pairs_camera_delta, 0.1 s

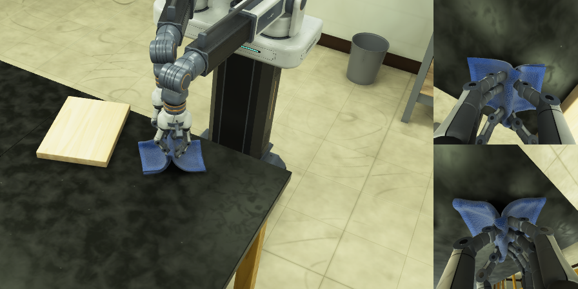R -132 -34 1623, 6 90 43, 98 -13 14, 5, tips 0 -15 145, 12 9 146, -12 5 148. L -119 17 1565, -5 76 65, -98 7 -16, 10, tips 0 19 146, 12 -6 148, -12 -10 147. Camera 1106, 7 -76 -65

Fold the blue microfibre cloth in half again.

R: position x=+1 y=-40 z=-35 rotation rx=-1.9 ry=-2.4 rz=+3.4 grip=-5 thumb thumb_x=+0 thumb_y=+14 thumb_z=-6 index index_x=+0 index_y=-9 index_z=-3 middle middle_x=+0 middle_y=-16 middle_z=-7 | L: position x=+1 y=-40 z=-34 rotation rx=-0.1 ry=-2.9 rz=+3.4 grip=-10 thumb thumb_x=+0 thumb_y=-17 thumb_z=-7 index index_x=+0 index_y=+13 index_z=-7 middle middle_x=+0 middle_y=+14 middle_z=-6
